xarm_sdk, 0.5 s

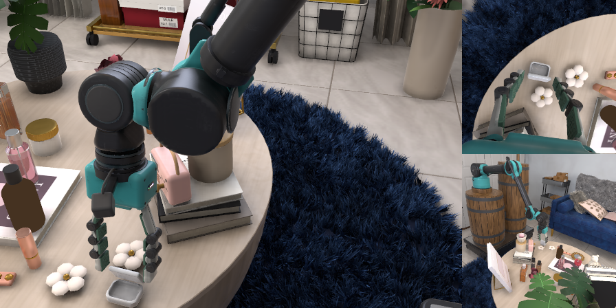R 145 718 56, -22 1 -98, 5 100 0, 64. Camera -276 447 606, 78 20 -60, 24 -97 -1
arm.set_servo_cartesian([145.1, 717.8, 56.4, 179.9, -12.6, 177.3])
arm.set_gripper_position(469)

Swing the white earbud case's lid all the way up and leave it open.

arm.set_servo_cartesian([136.8, 718.2, 56.0, 180.0, 9.4, 177.7])
